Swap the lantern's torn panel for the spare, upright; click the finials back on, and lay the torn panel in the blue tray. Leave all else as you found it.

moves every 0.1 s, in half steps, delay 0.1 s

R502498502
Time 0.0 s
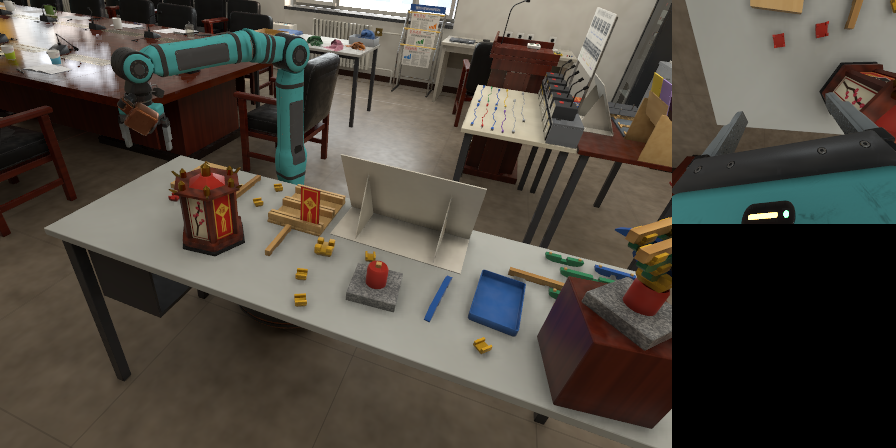C534 R367628526500600500600500495110

E490501
E466505
E432510
E398515
E374518
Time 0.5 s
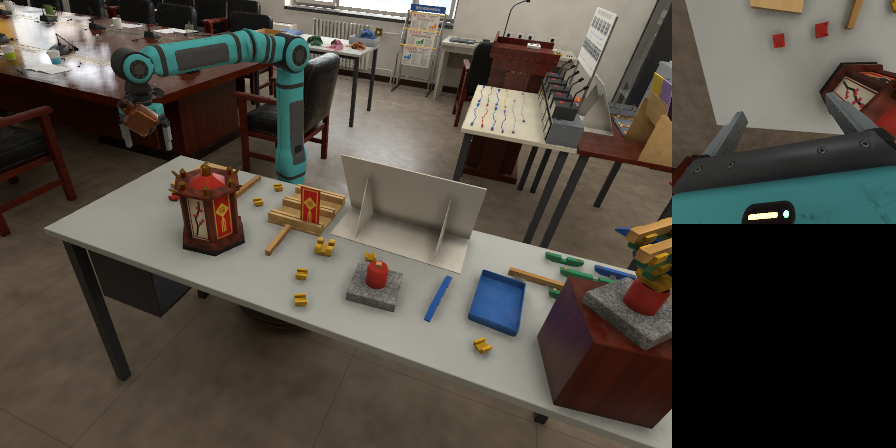C534 R367628526500600500600500495110

E365520
E374518
E400515
E437509
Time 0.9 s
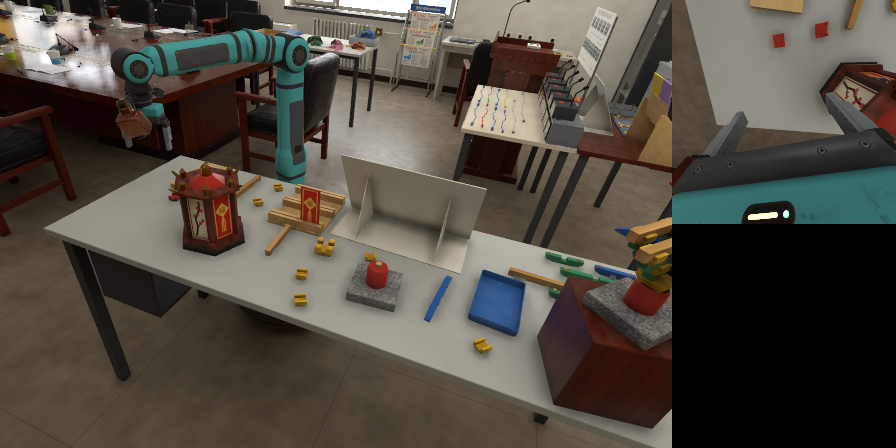C534 R367628526500600500600500495110

hold
hold
hold
hold
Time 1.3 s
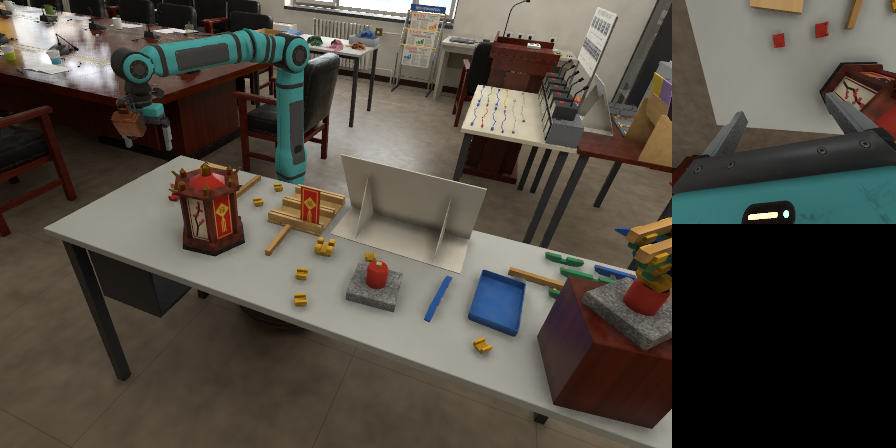C534 R367628526500600500600500495110

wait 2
R504482502500498500500
R506470498500494500481
R521466487500484500500
R535478475500472500472
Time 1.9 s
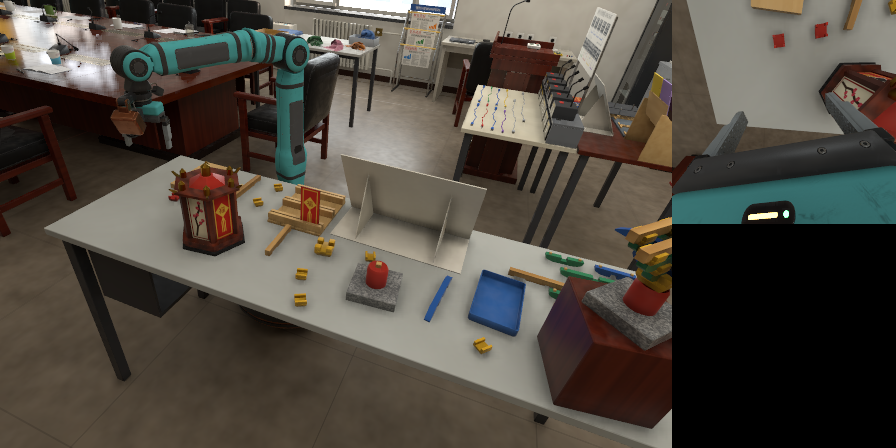C534 R367626526500600500600500496100

R550488465500462500500
R555496462498458500481
R556500459498458500500
R557502459498458500482
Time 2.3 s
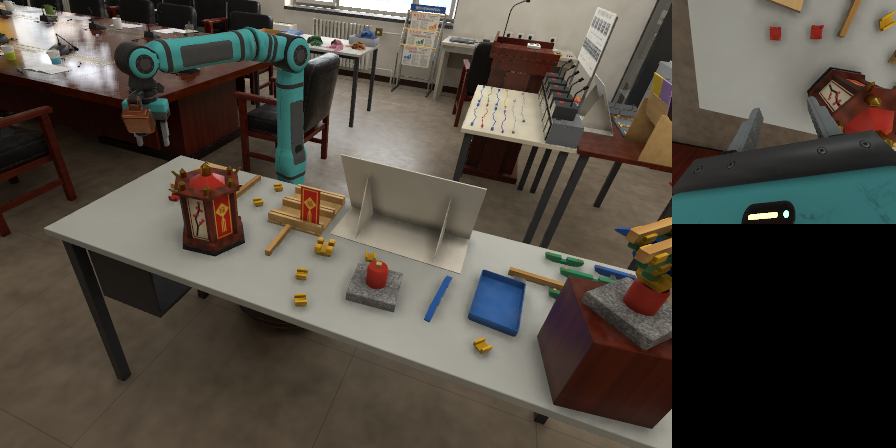C534 R375623520500600500598500519053

R557504460500458500500
R558504461500458500497
R558504460500458500500
R556506459498458499500
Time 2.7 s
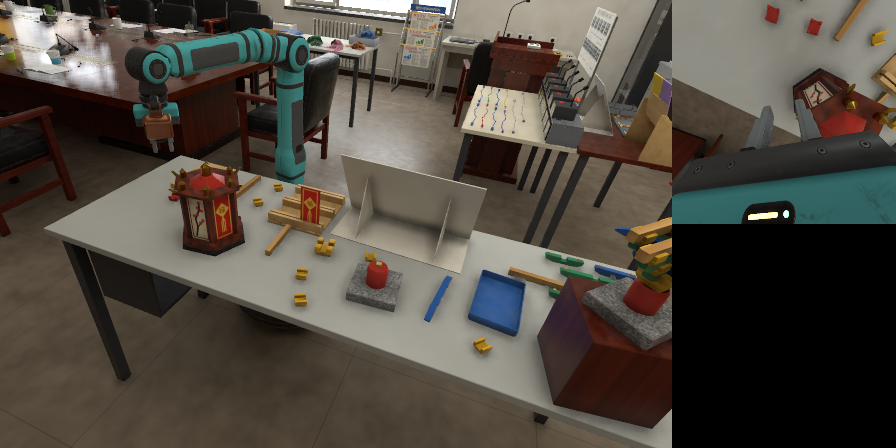C534 R383624513500600500591500541032

R556508459498458499500
R555508461498460499500
R550508464500464500500
R541508471500470500500
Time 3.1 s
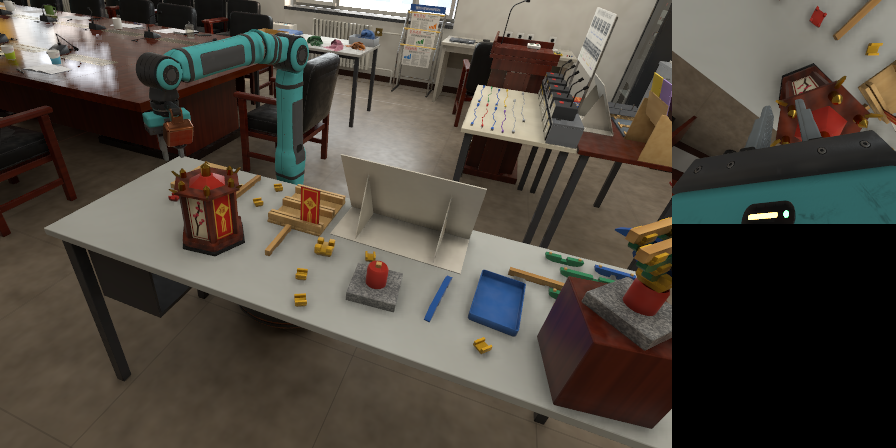C534 R393626506500600500578500563032

R523506483500480500500
R513502493
hold
hold
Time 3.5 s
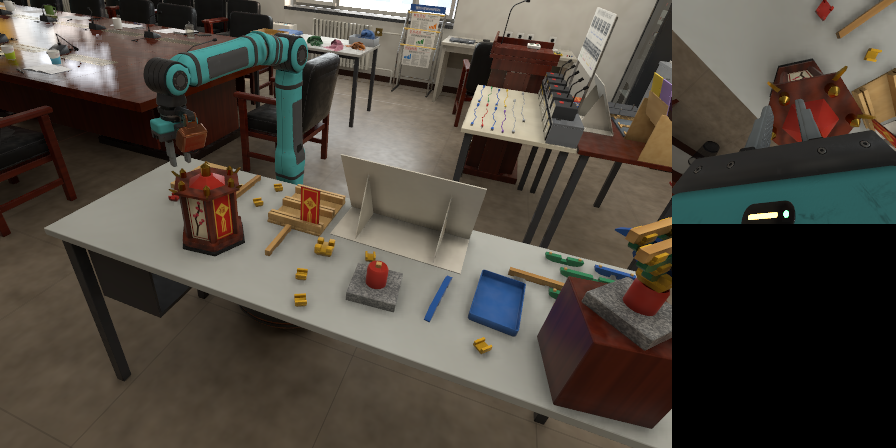C534 R398627501499600500568500573032

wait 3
R501496504
hold
hold
R503496503
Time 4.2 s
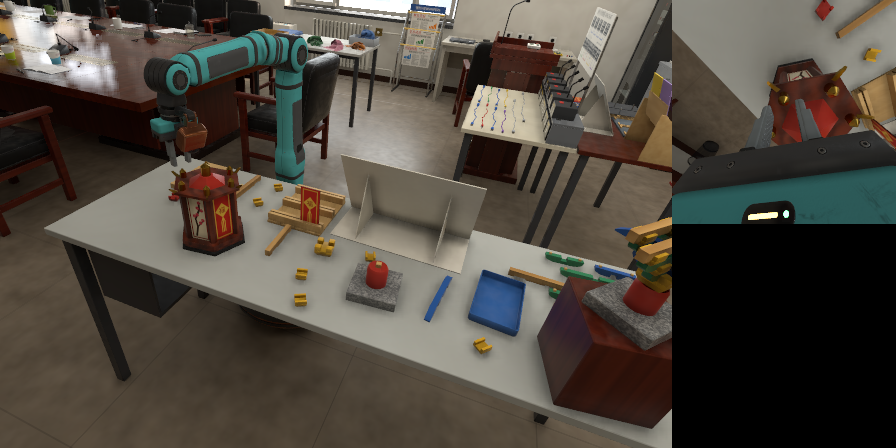C534 R398627502500600500568500573032

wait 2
R501520501
R501540501
R501550501
R501542501
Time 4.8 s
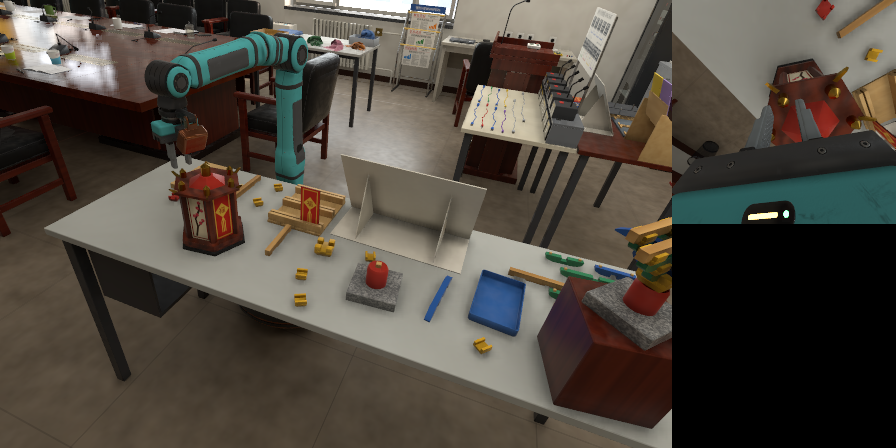C534 R398630502500600500568500573032

R503526503
hold
hold
hold
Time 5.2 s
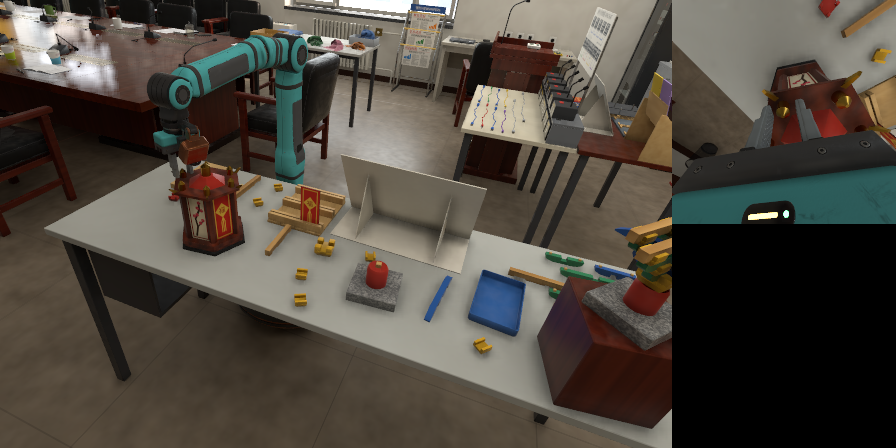C534 R399636502500600500568500573032

R501498501500500500468
hold
hold
hold
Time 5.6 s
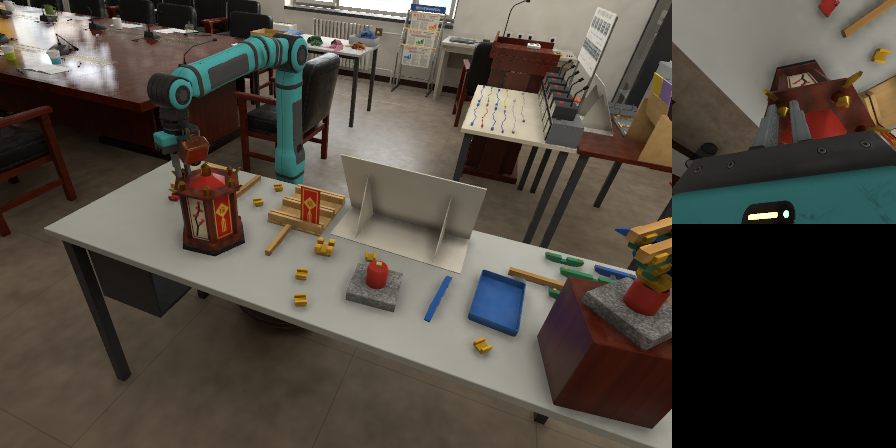C534 R399636502500600500568500573017

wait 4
R499498499500484500500
R499498496500468500500
R498496491500456500500
R498494491500456500500
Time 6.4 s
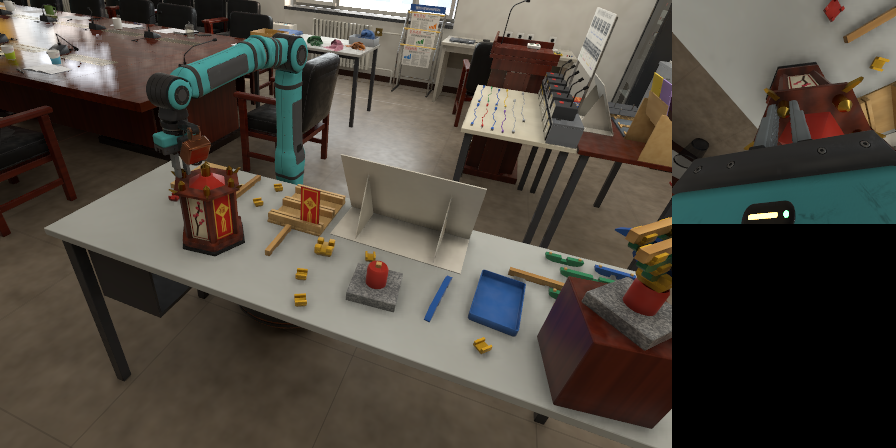C534 R398636501500600500559500581017

R501490494500454500500
R502486499497454499500
R504486509498454501500
R504486516498458501500
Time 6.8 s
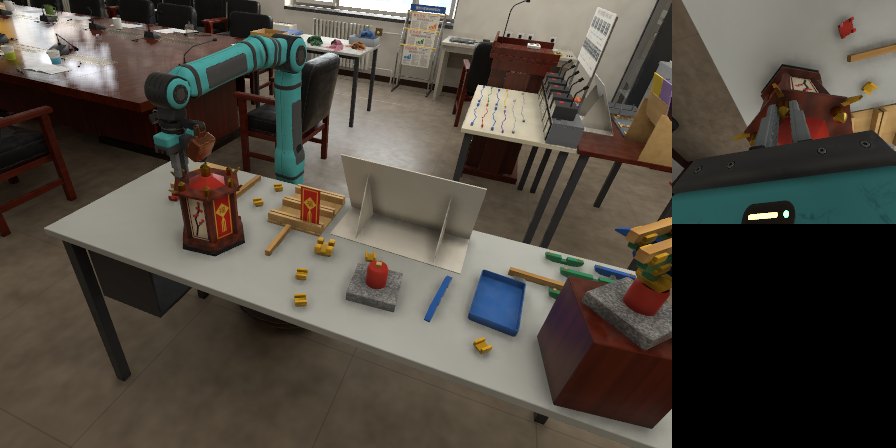C534 R398635500500600500535500594017

R504490513500470500500
R502494508
hold
hold
